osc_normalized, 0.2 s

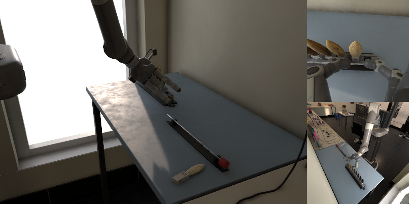R 710 218 64, 69 -6 -72, -7 -100 0, 32, tips 0 -30 157, 30 126 156, 0 25 160, -30 110 169. Camera 130 -786 500, 43 81 -40, 88 -48 -2

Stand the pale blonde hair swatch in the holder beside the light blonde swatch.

[-0.069, 0.008, 0.014, 0.000, 0.000, 0.000, 0.32, 0.000, -0.022, 0.001, 0.000, 0.000, 0.000, 0.000, 0.000, 0.000, 0.000, 0.041, -0.040]
